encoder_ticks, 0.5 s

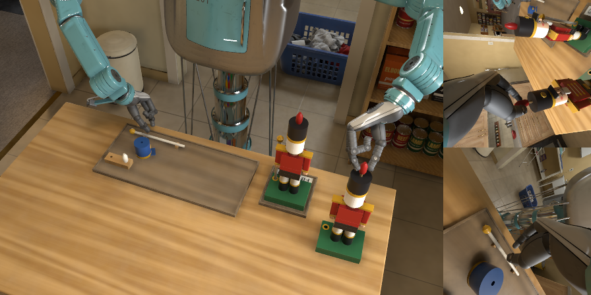R joints 81 30 -120 86 123 -58 -155, 364 -121 955, 16 42 -89, -98 -2 -19, 7, tips 15 31 124, 15 63 126, 7 43 74. L joints 81 86 -84 87 126 -40 -104, 506 506 1201, 65 22 -73, -32 95 0, 4, tips 15 -32 124, 16 -59 125, 7 -44 64. Torso joints 481. Base. Camera 1231 488 1972, -62 -27 -73, -39 92 -1
2974,2388,684,3022,3451,1385,288,7,15,31,124,15,63,126,7,43,74,2968,3031,1096,3039,3480,1589,863,4,15,-32,124,16,-59,125,7,-44,64,481,0,0,2048

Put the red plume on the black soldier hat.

2974,2388,684,3021,3451,1384,288,7,15,31,124,16,62,125,7,43,74,2961,3028,1094,3035,3487,1595,854,0,16,-39,123,17,-54,124,7,-44,64,481,0,0,2048
